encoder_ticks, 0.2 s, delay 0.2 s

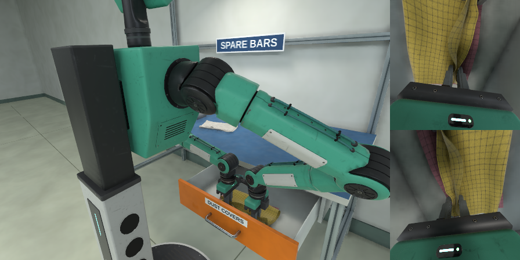R joints 37 59 -95 116 35 -62 -15, 317 -284 662, 3 -1 -100, 100 -1 3, 18. L joints 40 -1 -98 86 39 -83 4, 322 -143 665, 3 0 -100, -100 0 -3, 11. Torso joints 681. Base. Camera -338 -597 1332, 67 65 -36, 68 -73 -5
2465,2717,970,3372,2448,1348,1875,18,2506,2038,939,3031,2487,1103,2093,11,681,0,0,2048

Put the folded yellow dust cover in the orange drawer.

2458,2722,968,3381,2438,1348,1883,33,2499,2039,934,3039,2481,1099,2102,33,681,0,0,2048
